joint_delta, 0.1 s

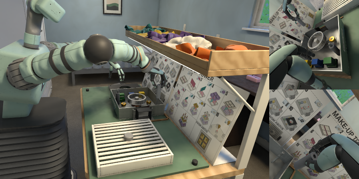R joints 120 60 -102 95 82 -62 92, 666 -152 187, 17 0 -99, 99 0 17, 14, tips 13 27 104, 18 53 105, 3 54 104. L joints 78 68 -50 121 100 -75 42, 499 119 145, 0 0 -100, -64 77 0, 79, tips 12 6 104, 18 -85 105, 3 -85 106. Torso joints 156. Base. Camera 296 -978 521, 27 89 -37, 96 -27 4

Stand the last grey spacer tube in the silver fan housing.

R499422507428535487497487t501513496i499491497m500495498 L501501501502500500501499t500500500i500500500m500500500 B500500500
